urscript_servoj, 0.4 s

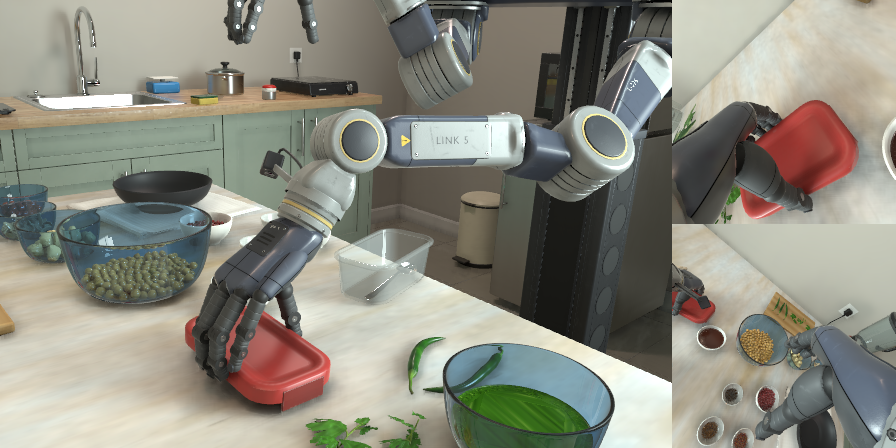R joints -35 84 32 88 -49 -116 -24, 539 -136 340, 0 0 -100, 100 0 0, 96, tips 15 -12 123, 21 106 124, 4 106 125, -13 107 122, -28 104 102. L joints 4 68 -45 32 27 -57 24, 748 127 29, 0 0 -100, -100 -3 0, 93, tips 16 9 124, 21 -98 125, 4 -99 125, -13 -98 121, -28 -93 108. Torso joints 582. Camera 1045 630 350, -60 -74 -30, -78 62 3
servoj([-0.6094, 1.4631, 0.5520, 1.5420, -0.8589, -2.0180, -0.4130]) # right
rq_move(0) # right
set_thumb([0.015, -0.012, 0.123]) # right
set_index([0.021, 0.106, 0.124]) # right
set_middle([0.004, 0.106, 0.125]) # right
set_ring([-0.013, 0.107, 0.122]) # right
set_little([-0.028, 0.104, 0.102]) # right
servoj([0.0720, 1.1782, -0.7808, 0.5668, 0.4651, -0.9957, 0.4119]) # left
rq_move(9) # left
set_thumb([0.016, 0.009, 0.124]) # left
set_index([0.021, -0.098, 0.125]) # left
set_middle([0.004, -0.099, 0.125]) # left
set_ring([-0.013, -0.098, 0.121]) # left
set_little([-0.028, -0.093, 0.108]) # left
set_torso([0.582])

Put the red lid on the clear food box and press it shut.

servoj([-0.6103, 1.4627, 0.5514, 1.5437, -0.8593, -2.0186, -0.4133]) # right
servoj([0.1164, 1.2459, -0.7478, 0.6622, 0.5622, -1.1162, 0.2514]) # left
rq_move(49) # left
set_thumb([0.016, -0.042, 0.123]) # left
set_index([0.021, -0.072, 0.125]) # left
set_middle([0.004, -0.082, 0.125]) # left
set_ring([-0.012, -0.089, 0.122]) # left
